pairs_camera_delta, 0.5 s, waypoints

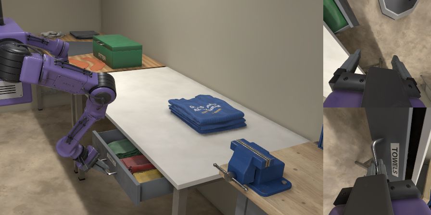R -244 262 1557, 61 53 59, 63 -78 4, 10. L -463 -77 1735, 0 92 40, -100 -3 8, 92. Base. Camera 1546, 5 -93 -37

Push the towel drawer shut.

R: position x=+66 y=-10 z=+33 rotation rx=+0.3 ry=+0.8 rz=-0.1 grip=-10 | L: position x=+1 y=+0 z=+1 rotation rx=+0.0 ry=+0.0 rz=+0.1 | base forward=+0 left=+0 turn_left=+0.0
